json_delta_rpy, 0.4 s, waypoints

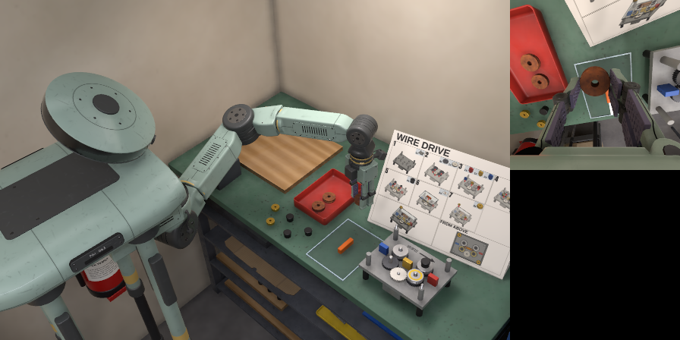R 730 -223 141, 0 -1 -100, -14 -99 1, 41. Camera -168 -1031 1335, 42 62 -66, 77 -63 -10

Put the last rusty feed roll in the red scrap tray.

{"arm": {"position": {"x": 58.2, "y": 131.9, "z": -47.9}, "rotation": {"roll": 0.2, "pitch": 0.0, "yaw": 0.0}, "grip": 0.27}}
